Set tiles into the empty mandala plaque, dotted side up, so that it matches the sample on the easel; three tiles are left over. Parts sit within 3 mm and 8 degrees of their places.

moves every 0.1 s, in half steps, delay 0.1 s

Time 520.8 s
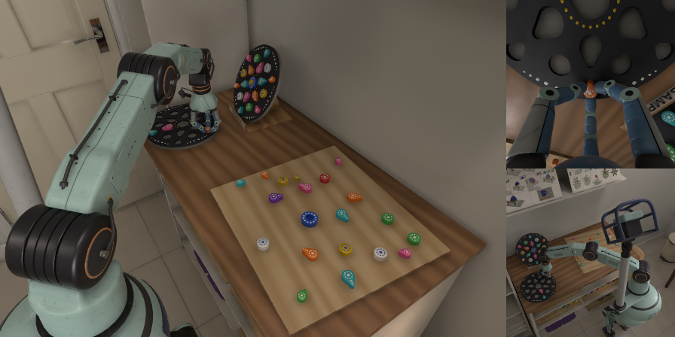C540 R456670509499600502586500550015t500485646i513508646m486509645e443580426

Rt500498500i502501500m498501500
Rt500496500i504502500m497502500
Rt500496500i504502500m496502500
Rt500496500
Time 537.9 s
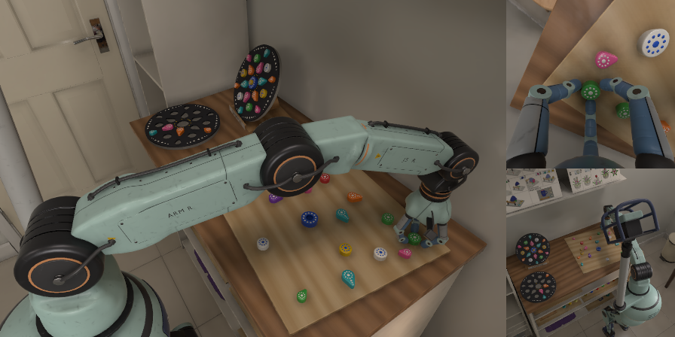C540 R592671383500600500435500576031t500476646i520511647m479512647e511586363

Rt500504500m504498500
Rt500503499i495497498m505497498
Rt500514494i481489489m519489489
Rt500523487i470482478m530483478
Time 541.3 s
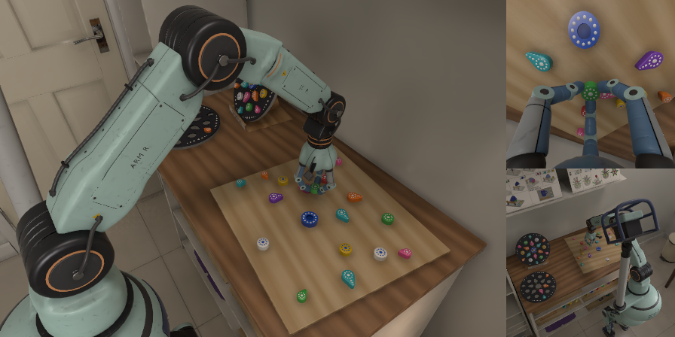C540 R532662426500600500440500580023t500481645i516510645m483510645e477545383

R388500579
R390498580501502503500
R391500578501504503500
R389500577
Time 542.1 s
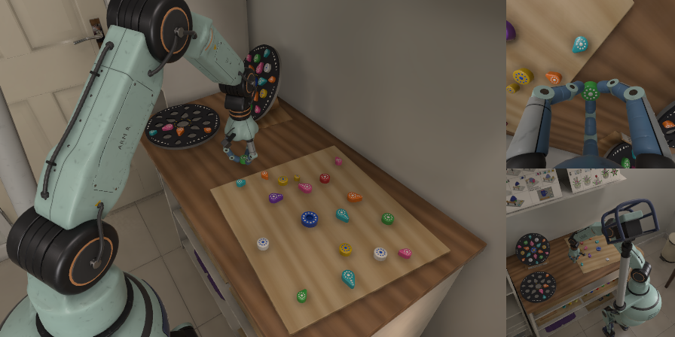C540 R483662460500600500444500583023t500481645i516510645m483510645e456543400

R391500578501504503500
R388500579
R388500579502502501500
R391500578502504501500
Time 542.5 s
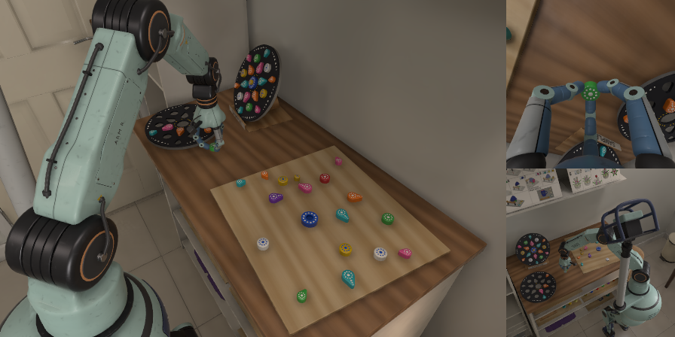C540 R458662478500600500446500584023t500481645i516510645m483510645e445549409

R392500577
R388500579502502501500
R393502575502502501500
R403504569502504501500
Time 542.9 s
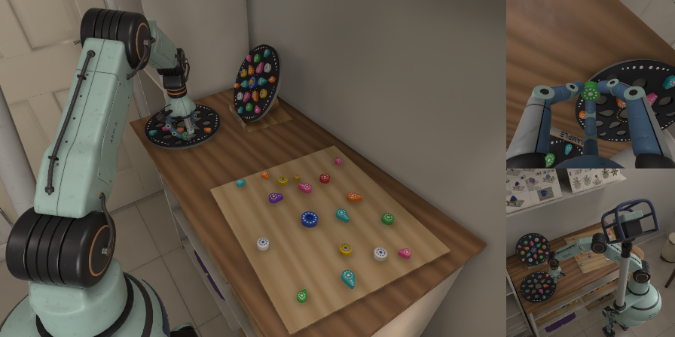C540 R437662492500600500448500585023t500481645i516510645m483510645e436556417

R426510553
R450518536
R476520518
R494516506
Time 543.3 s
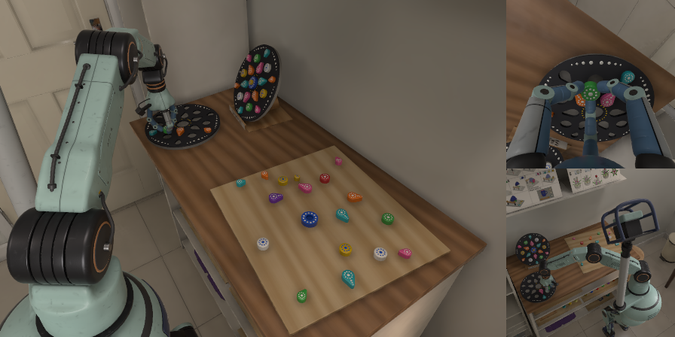C540 R420665505500600500449500586023t500481645i516510645m483510645e426569424

R500510500t500527484i466480472m535480472
hold
R500500500
hold
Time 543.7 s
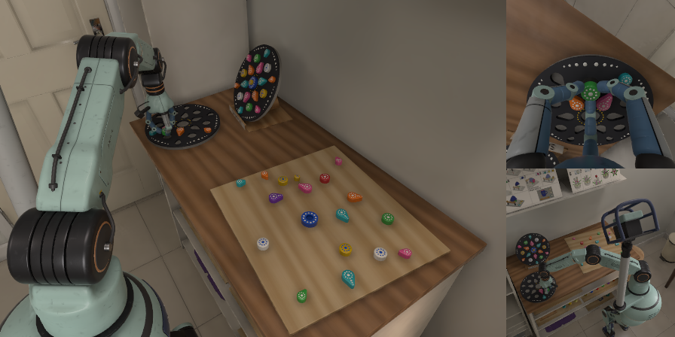C540 R420667505499600501449499586023t500481645i517510645m483510645e426569425

hold
R500504500
R501510498
R499514497
R498512499
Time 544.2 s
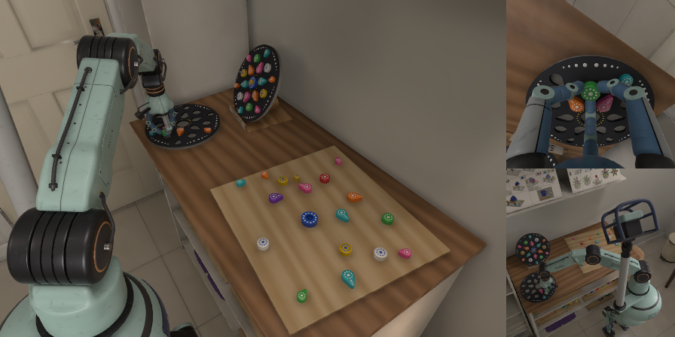C540 R420668505499600501449499586023t500481645i517510645m483510645e426569425

R500510500
R500508500
R500506500
R500504500
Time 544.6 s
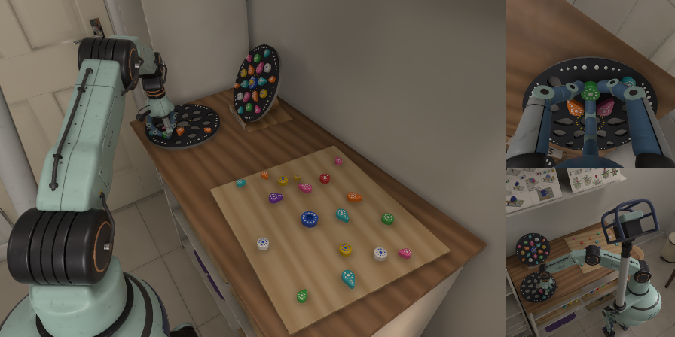C540 R420670505499600501449499586023t500481645i517510645m483510645e426570425

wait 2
Rt500514493i481489489m519489489
Rt500499500i499500500m501500500
R500504500t500498500i502501500m498501500
Rt500497500i503502500m497502500
R500504500t500498500
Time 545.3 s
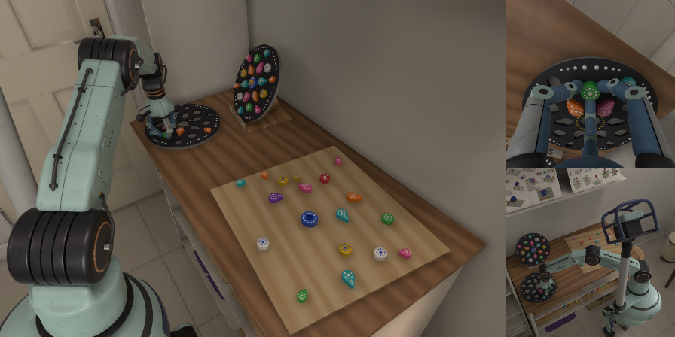C540 R420670505499600501449499586026t500478645i518510646m481510646e426570425

Rt500498500
Rt500498500i502501500m498501500
hold
R500498500i502501501m498502501
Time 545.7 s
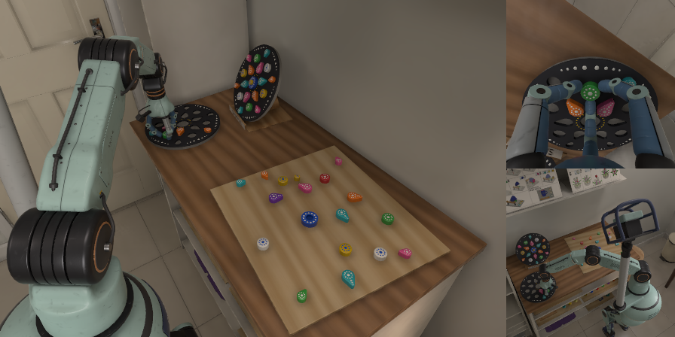C540 R420670505499600501449499586029t500477645i519511645m480511645e426571425

R500488500
R503476499t500501500i496498499m504498499
R506466494498502499500t500514494i479488489m520488489
R521466484498506499500t500501500i495497498m505497498
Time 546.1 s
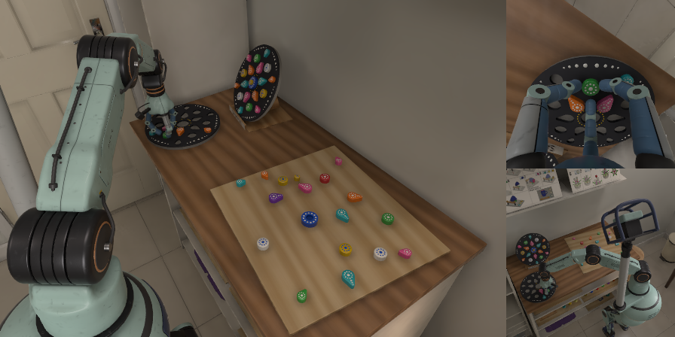C540 R420667504499600500449499586029t500477645i519511645m481512645e426569425

R541474468500508500500t500512496i484491492m516491492
R564486449499514502500t500493505i512507507m489506507
R584494433499520502500t500494504i511506506
R596498424500522500500
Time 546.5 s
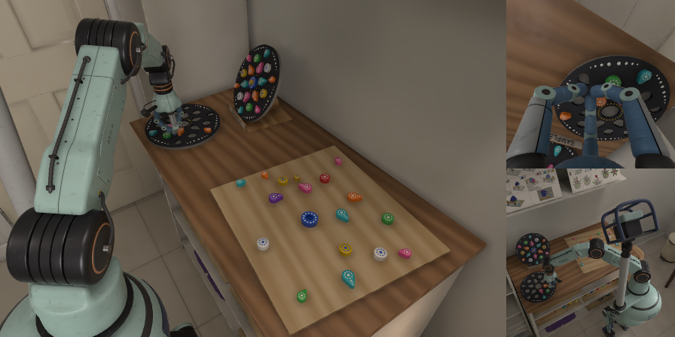C540 R431662496499600500457499590012t500483644i511506643m489506643e431560420

R601500419498522499500
R602500418498522499500
R601500419498522499500
R602500418498524499500
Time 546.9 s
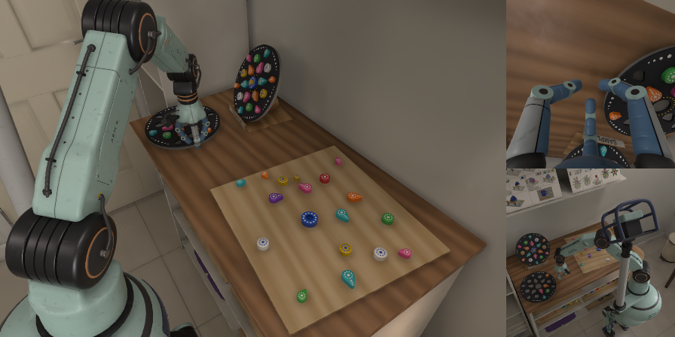C540 R455662476499600501475499597030t500477647i520511647m480511647e445547407

R603500416498524499500
R602500418498522499500
R601500419498522499500
R603500420498524499500
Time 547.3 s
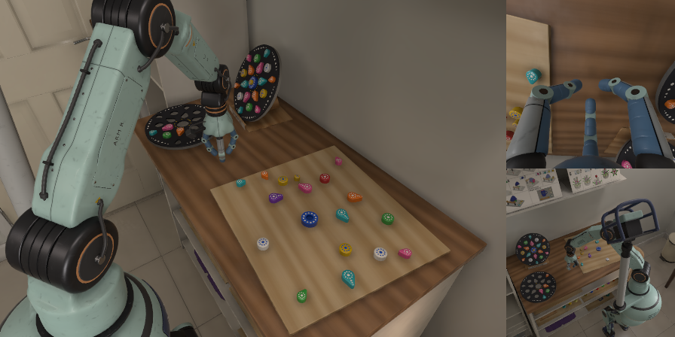C540 R477662458499600500492500600030t500477647i520511647m480511647e455541397

R603500420498524499500
R601500419498522499500
R598500420500522500500
R601498419498522499500
